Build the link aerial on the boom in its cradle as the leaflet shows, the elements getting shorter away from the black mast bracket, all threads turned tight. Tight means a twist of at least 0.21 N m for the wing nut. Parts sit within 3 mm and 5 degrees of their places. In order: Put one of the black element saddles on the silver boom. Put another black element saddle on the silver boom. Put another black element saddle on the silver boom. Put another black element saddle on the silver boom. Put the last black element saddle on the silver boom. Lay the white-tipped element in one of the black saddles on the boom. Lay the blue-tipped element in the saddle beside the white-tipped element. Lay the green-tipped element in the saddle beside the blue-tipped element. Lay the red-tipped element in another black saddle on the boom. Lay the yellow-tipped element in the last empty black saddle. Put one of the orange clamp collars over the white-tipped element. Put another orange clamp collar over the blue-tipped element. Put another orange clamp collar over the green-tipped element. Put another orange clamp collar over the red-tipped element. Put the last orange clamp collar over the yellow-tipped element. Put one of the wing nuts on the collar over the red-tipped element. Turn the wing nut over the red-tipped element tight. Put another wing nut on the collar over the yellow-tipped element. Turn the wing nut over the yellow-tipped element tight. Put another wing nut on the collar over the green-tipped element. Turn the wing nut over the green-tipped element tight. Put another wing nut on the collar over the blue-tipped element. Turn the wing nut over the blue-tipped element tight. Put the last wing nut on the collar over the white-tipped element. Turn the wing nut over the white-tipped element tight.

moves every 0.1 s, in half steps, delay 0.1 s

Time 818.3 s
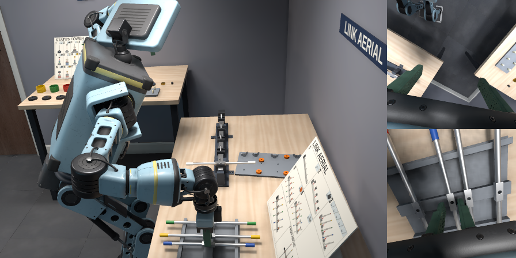C526 R497702471500600500510500599025e421634466 L438620709500600501473500596110e370587740

R501508503
R501516503
R500516500
R500512500
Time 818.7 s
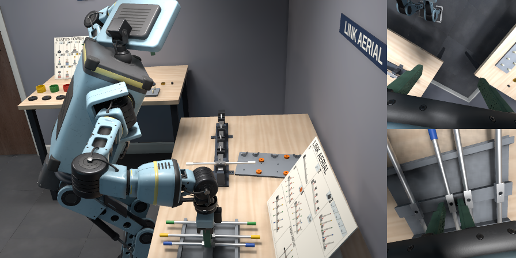C526 R497704471500600500510500599025e422634466 L438620709500600501473499596110e371587740

hold
hold
R500500500500500500475
hold
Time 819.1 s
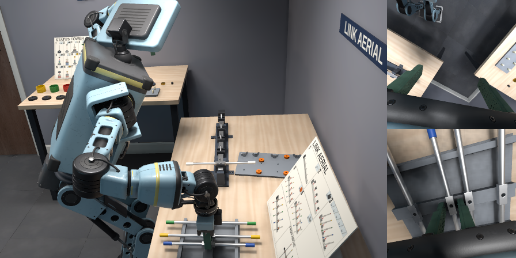C526 R497705471500600500510500599025e422634466 L438620709500600501473499596110e371587740

hold
hold
hold
hold
R501462510
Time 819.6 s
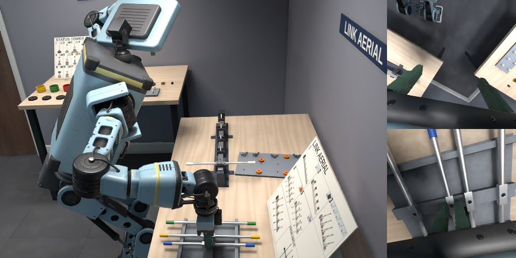C526 R497705471500600500510500599013e422634466 L438620709500600501473499596110e371587740

R505426525e497502501
R511432563500498500500e512504499
R517458598e533494498
R519474617e553490499
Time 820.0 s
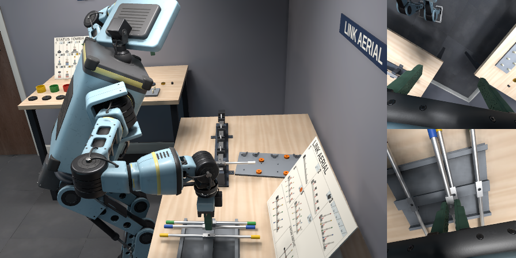C526 R499692484501600499510501600013e425633466 L438620709500600501473499596110e371587740

R519480620e563496502
R519482620
R519482620502498501500
R519482620
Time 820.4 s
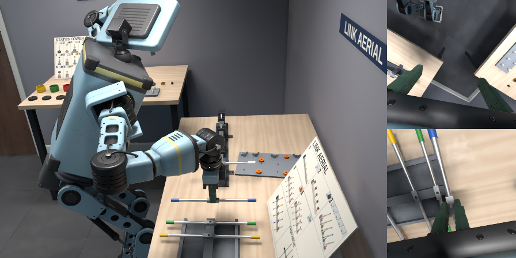C526 R503688510500600499509501600013e440631466 L438620709500600501473499596110e370587740

R519482620
R518482619
R518482619
R519482620
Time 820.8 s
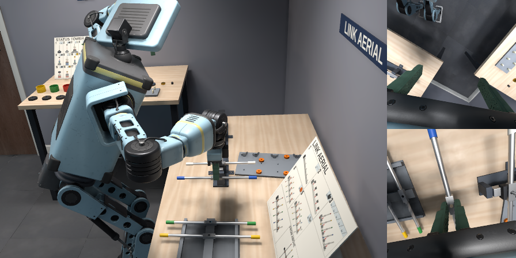C526 R508684536500600500509500600013e464626474 L438620709500600501473499596110e370587740

R520482618500498500500e610476566
R520482618e604472577
R520482618e597472586
R519482620e588476593
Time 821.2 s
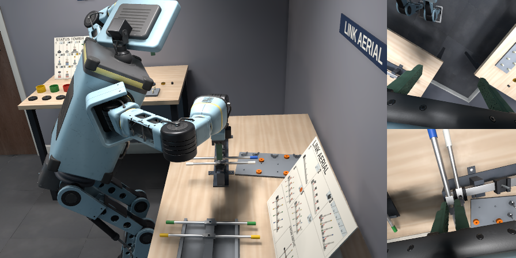C526 R512681562500600499508501600013e487621490 L438620709500600501473499596110e371587739

R518486614e576482596
R514508592e555494580
R510524562
R506520531
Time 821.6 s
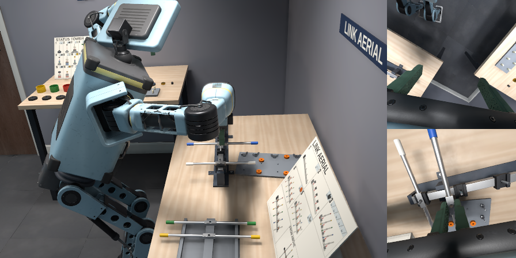C526 R515682583500600500508500600013e500619508 L438620709500600501473499596110e371587740

hold
hold
R501500498500498500500
R500500500
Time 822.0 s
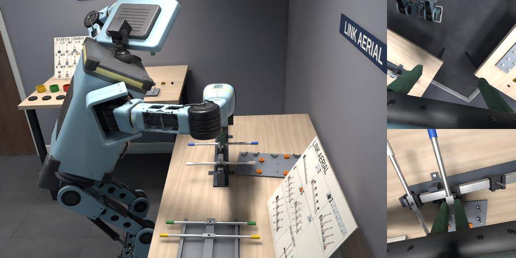C526 R516683584500600500507500600013e500620509 L438620709500600501473499596110e371587740

hold
R497500501
R491502509
R486504517
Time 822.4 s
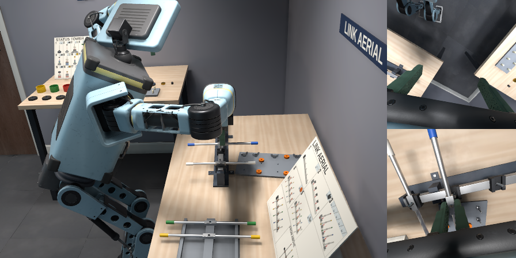C526 R515683584500600500507500600013e501620509 L438620709500600501473499596110e371587740

R489506512
R495506504
R500506500
R500508500
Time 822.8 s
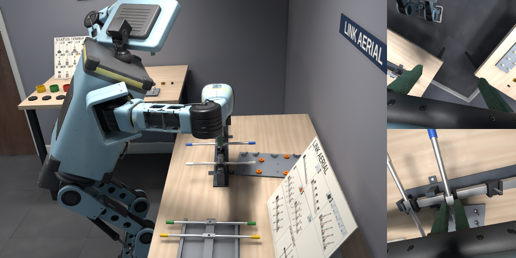C526 R513684586500600500507500600013e501620511 L438620709500600501473499596110e371587740

R500510500
R500510500
R500508500
hold
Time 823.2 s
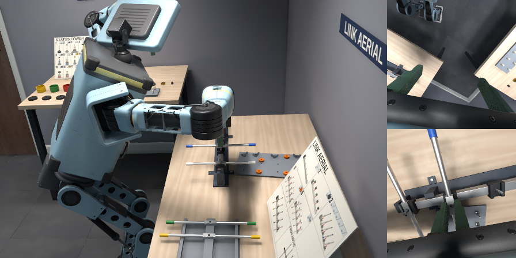C526 R513686586500600500507500600013e502621511 L438620709500600501473499596110e371587740

hold
R500498500
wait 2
R501508498
R499518497
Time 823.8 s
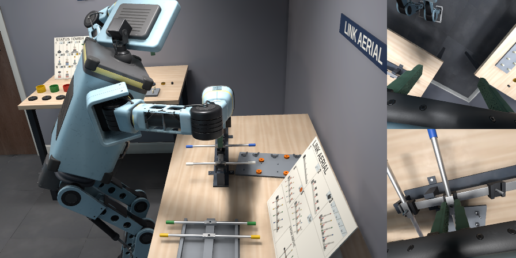C526 R513687586500600500507500600013e502622511 L438620709500600501473499596110e371587740

R499516497
R500510500
R500508500
R500508500
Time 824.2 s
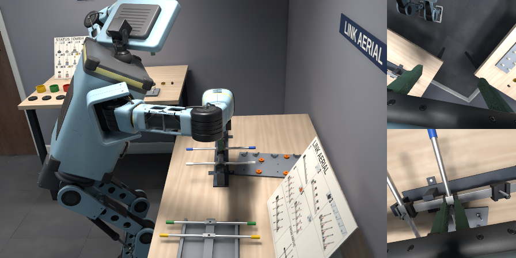C526 R513689586500600500507500600013e502623511 L438620709500600501473499596110e371587740

R500506500
R500506500
hold
R500502500
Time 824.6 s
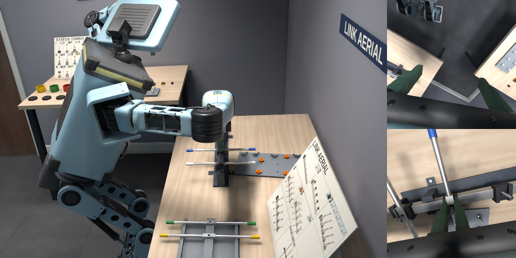C526 R513691586500600500507500600013e502624511 L438620709500600501473499596110e371587740

hold
hold
R500502500500500500510
R500502500500500500509
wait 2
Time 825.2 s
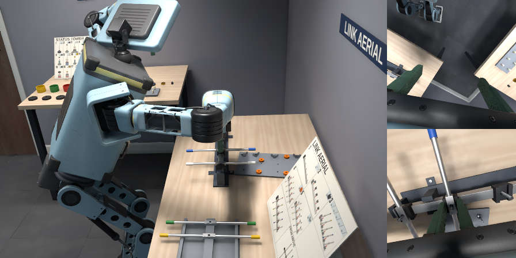C526 R513691586500600500507500600022e502624511 L438620709500600501473499596110e371587740

R500478500
R501434498e495462497
R495420472e480460469
R488450425500500500503e457486429
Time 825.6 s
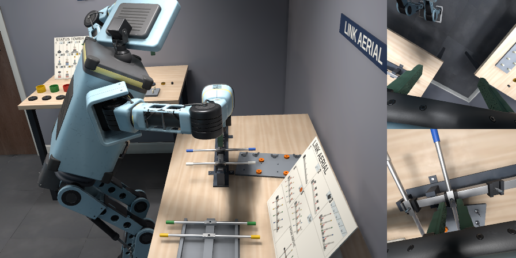C526 R513680584501600500507500600022e500618508 L438620709500600501473500596110e370586740

R482492390e435512401
R483518377e419520397
R481536376499502502500
R481540376
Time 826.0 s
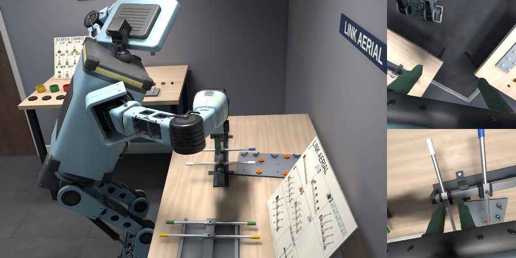C526 R509682558500600500508500600025e482622486 L438620709500600501473500596110e370587740

R481540376
R481540376
R481538376500502500500
R481538376
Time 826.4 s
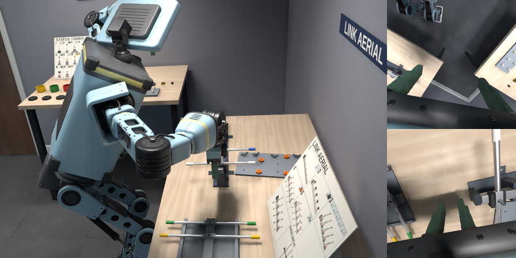C526 R505690531500600500508500600025e457628471 L438620709500600500473500596110e370587740

R481540376e391516470
R483540377e400516480
R483536384498502499500e412514486
R485532398
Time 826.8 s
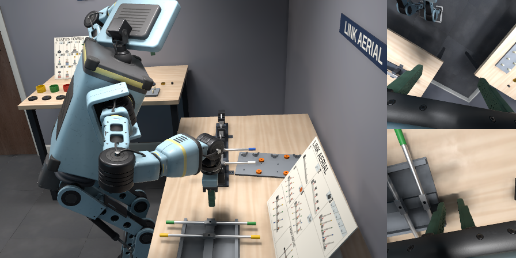C526 R501699504500600500509500600025e435631466 L438620709500600501473500596110e370587740

R489522428
R495510468
hold
hold
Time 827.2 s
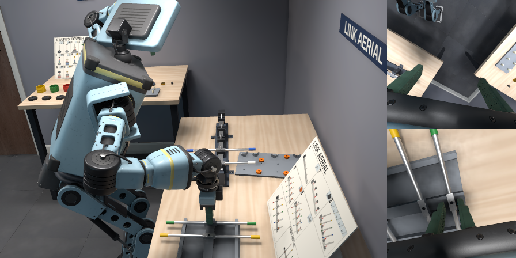C526 R499702495500600500509500600025e430632465 L438620709500600501473499596110e370587740

R502498501
R502504501
R500512500
R500516500500502500500
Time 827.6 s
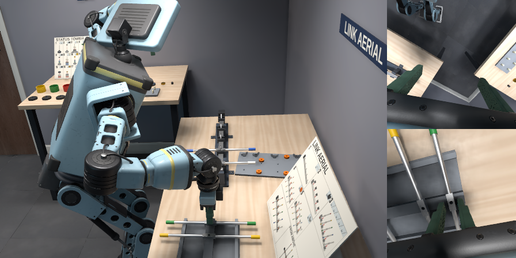C526 R499703495500600499509501600025e430631465 L438620709500600501473499596110e370587740

R500514500
R500510500
hold
hold
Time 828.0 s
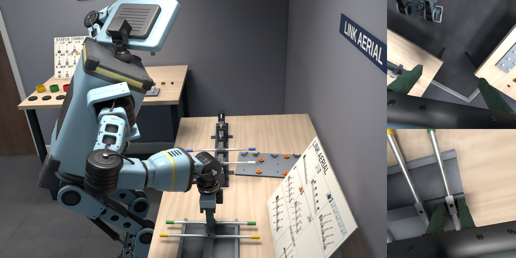C526 R499705495500600500510500599025e431631465 L438620709500600501473499596110e370587740

R500500500500500500475
hold
hold
hold
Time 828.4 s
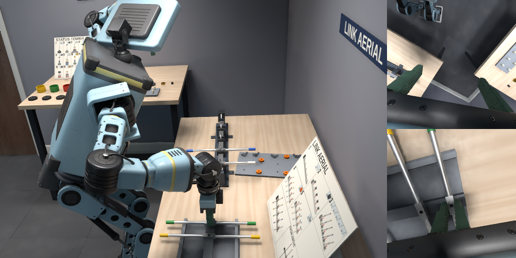C526 R499705495500600500510500599013e431631465 L438620709500600501473499596110e370587740

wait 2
R501456503
R503414511e488502498
R506410544e513504500
R513430582502498501500e548500503
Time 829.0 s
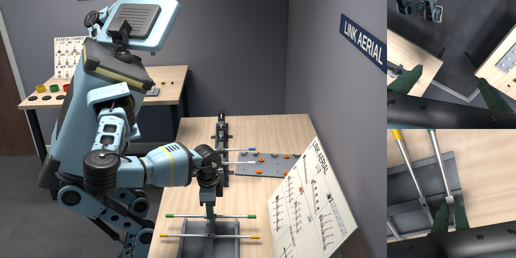C526 R499694497501600500511500599013e431632465 L438620709500600501473499596110e371587740

R519456608
R519478620
R518488626
R518488626500498500500
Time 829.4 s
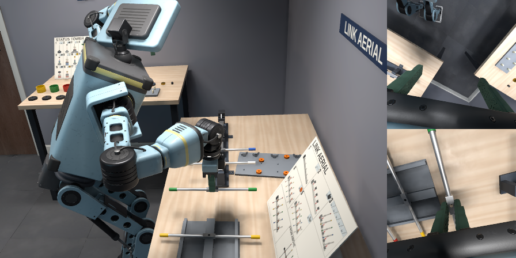C526 R503685521500600500510500600013e451629469 L438620709500600501473499596110e371587740

R518488626
R519490624
R521490625e616474572
R519488624500498500500
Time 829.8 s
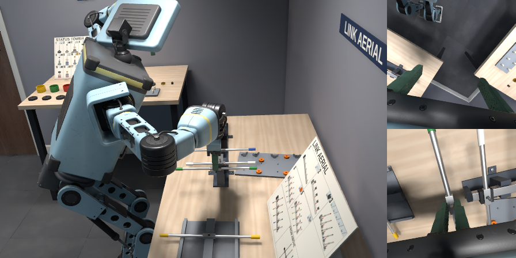C526 R508683548500600500509500600013e477624482 L438620709500600501473499596110e371587739

R519486624
R519490624
R519490624
R519488624e568484614
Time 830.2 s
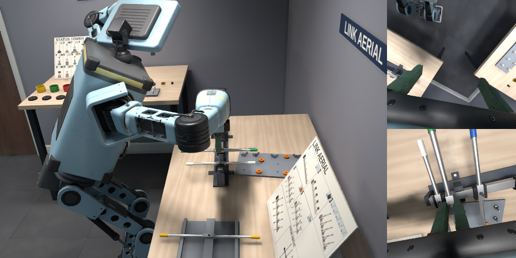C526 R512681575500600499508501600013e498621504 L438620709500600501473499596110e371587739

R519488624501498498500e556484615
R519492620e545490615
R516510597e530502591
R512526566e518512564
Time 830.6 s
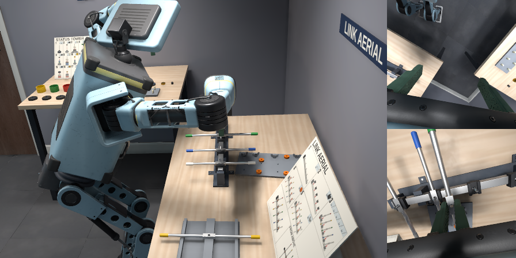C526 R516679602500600499507501600013e508619528 L438620709500600501473499596110e370587739

R506524531502498501500e508510532
R502508508e502504505
hold
R501500498
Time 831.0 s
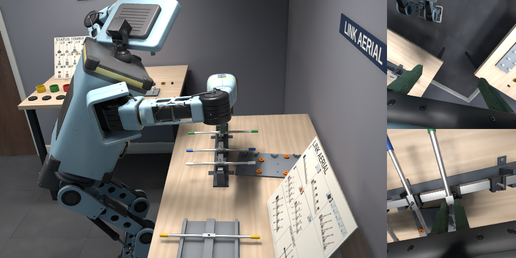C526 R517682608500600500506500600013e509620532 L438620709500600501473499596110e371587740

R499500502
R493502510498502499500
R486504517
R488506514500502500500
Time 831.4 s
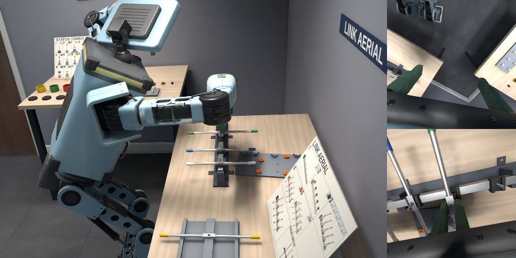C526 R516683610500600499507501600013e509620535 L438620709500600501473499596110e370587740

R495508504
R500508500
R501508498
R500508500
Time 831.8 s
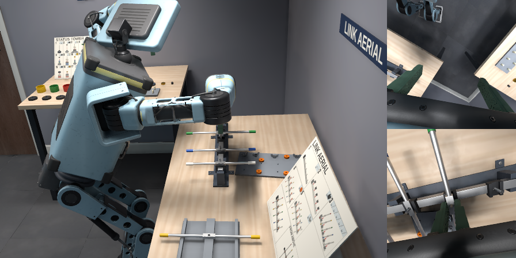C526 R515684611500600500508500600013e509621535 L438620709500600501473499596110e371587740

R500510500
hold
R500502500
hold
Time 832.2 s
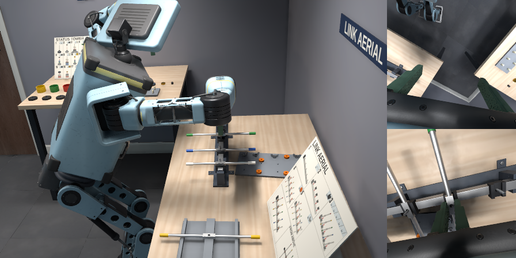C526 R515686611500600500508500600013e510622535 L438620709500600501473499596110e371587740

hold
R500510500
R499518497
R499516497
R501508498
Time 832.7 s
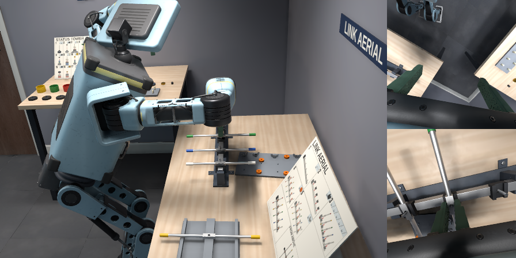C526 R515688611500600500508500600013e510624535 L438620709500600501473499596110e370587740

R501506498
R500508500
R500508500
R500508500
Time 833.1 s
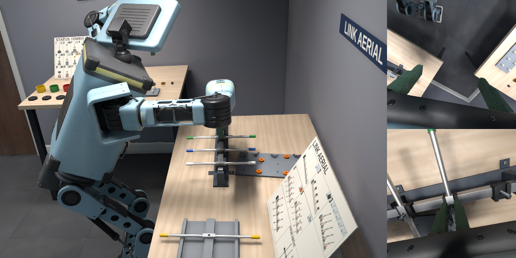C526 R515690611500600500508500600013e510624535 L438620709500600501473499596110e371587740

hold
hold
R500502500500500500510
R500502500500500500509
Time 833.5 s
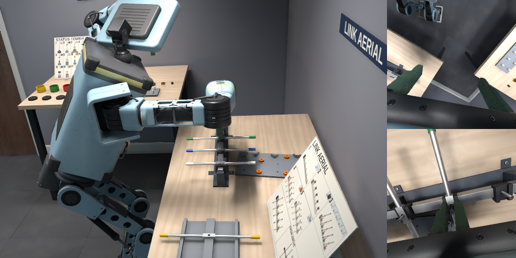C526 R515691611500600500508500600013e510625535 L438620709500600501473499596110e371587740

hold
hold
R500494500
R498458499
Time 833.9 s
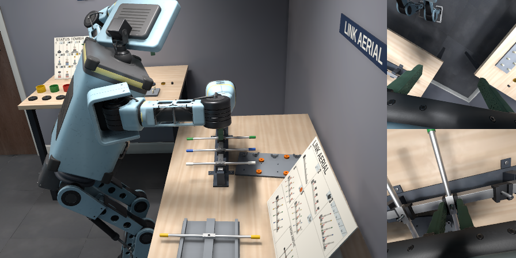C526 R515690611500600500508500600022e510625535 L438620709500600501473499596110e371587740

R499420490e494454485
R493424453500500500503
R489454412
R487490386
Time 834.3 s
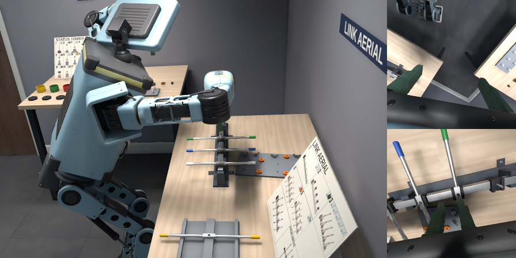C526 R514676601501600500508500600025e507617524 L438620709500600500473500596110e370587740

R487512377
R486522374e441514382
R485522376e431512388
R484522375499502502500e420518395
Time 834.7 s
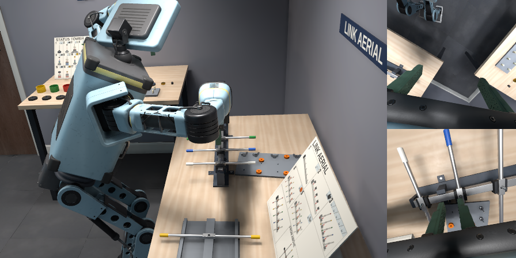C526 R511680574501600500508500600025e494620499 L438620709500600500473500596110e371587740

R484522375e409522399
R486522374
R485524376500500500500
R485522376
